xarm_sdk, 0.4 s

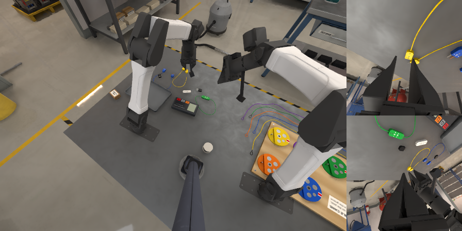R 387 41 131, 16 61 -78, -72 61 32, 0. L 489 235 44, 36 5 -93, -39 91 -10, 29. Camera -103 30 626, 42 22 -88, 46 -89 0
right.set_servo_cartesian([386.9, 41.0, 131.3, 157.4, 32.5, -142.8])
right.set_gripper_position(0)
left.set_servo_cartesian([489.1, 234.9, 43.6, -173.7, 20.4, -154.5])
left.set_gripper_position(324)

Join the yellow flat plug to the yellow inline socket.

right.set_servo_cartesian([386.2, 34.2, 131.1, 152.8, 30.0, -153.7])
left.set_servo_cartesian([497.4, 245.7, 32.4, -178.4, 19.6, -155.8])
